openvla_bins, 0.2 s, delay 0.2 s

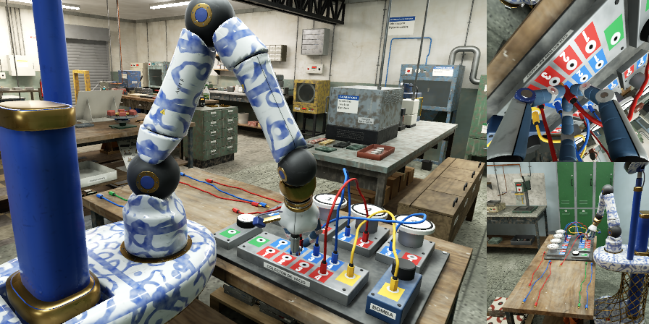R 135 196 834, 13 74 66, 32 -66 68, 10, tips 0 -13 143, 11 6 145, -11 5 145. Base. Camera 1363, 3 -96 -26

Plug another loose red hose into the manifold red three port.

131 129 128 135 132 126 14 128 132 126 131 125 130 125 125 130 128 128 128
